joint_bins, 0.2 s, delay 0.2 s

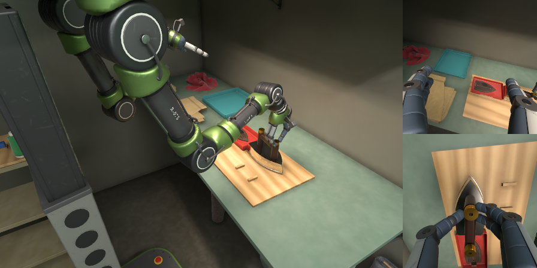R joints -4 16 92 -9 -69 -166, 630 -200 1043, 0 0 -100, -99 17 0, 18, tips 0 -18 145, 12 18 147, -12 17 147. L joints 14 9 142 52 -100 90, 550 222 1334, 82 0 -58, 0 -100 1, 126, tips 0 75 145, 12 -74 147, -12 -74 147. Torso joints 804. Base. Camera -109 -708 1646, 49 68 -55, 79 -61 -4

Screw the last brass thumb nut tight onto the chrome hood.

120 139 112 87 91 207 4 128 126 129 128 129 128 128 130 128 128 128 128 128 128 128 255 128 128 128 128 128 128 128 128 128 128 128 128 128
